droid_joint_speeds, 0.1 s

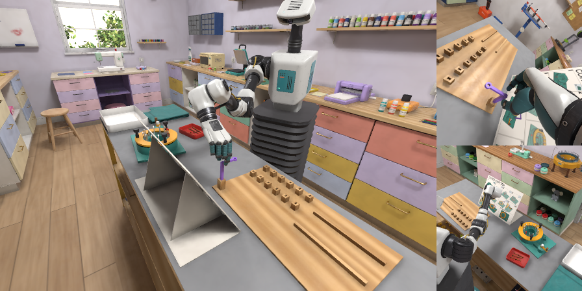R joints 65 -10 62 27 -96 -47, 667 -29 130, 3 6 -100, 44 89 7, 13, tips 15 27 124, 16 67 126, 6 43 74, -10 40 66, -21 39 59. Torso joints 270. Base. Camera 1202 280 504, -76 -46 -46, -53 85 1

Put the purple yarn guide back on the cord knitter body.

[-0.01, -0.01, -0.04, -0.01, 0.05, -0.03, 0.86, 0.000, 0.000, 0.000, 0.000, 0.000, 0.000, 0.000, 0.000, 0.000, 0.000, 0.000, 0.000, 0.000, 0.000, 0.000, 0.000, 0.000, 0.000, 0.00]
